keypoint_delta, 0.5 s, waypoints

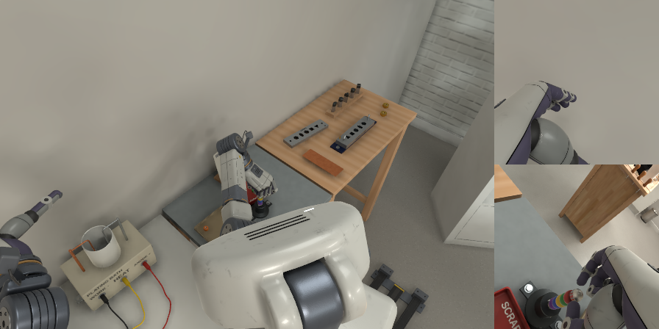R 49 986 798, 0 100 0, 91 1 -42, 13, tips 17 27 106, 17 66 108, 6 44 73, -10 40 64, -21 39 58. L -386 477 387, 3 3 100, 99 16 -3, 96, tips 15 12 123, 21 -106 124, 4 -106 125, -13 -107 122, -28 -104 102. Base. Camera 1098, 0 73 69, 100 0 0

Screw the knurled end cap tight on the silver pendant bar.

R503501502502500474494500525t500500500i500500500m500499501r500500502l500500501 L500500500
